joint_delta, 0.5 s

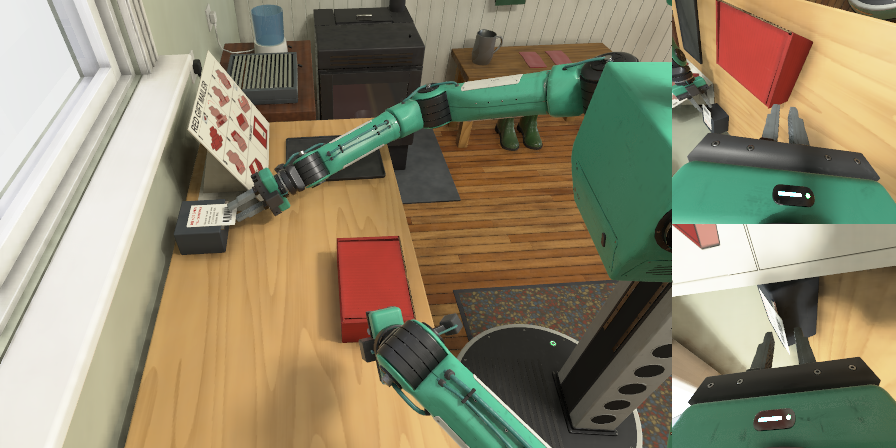R joints 67 26 -79 63 25 -14 -36, 911 -117 79, 85 42 -33, -34 -5 -94, 30. L joints 46 61 -45 114 92 -68 59, 571 242 127, 19 -59 -79, -25 74 -62, 14. Torso joints 661. Base. Camera 604 674 836, 6 -71 -70, -100 -7 -1

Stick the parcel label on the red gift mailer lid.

R504499490494512508497470 L501498499497500499499500
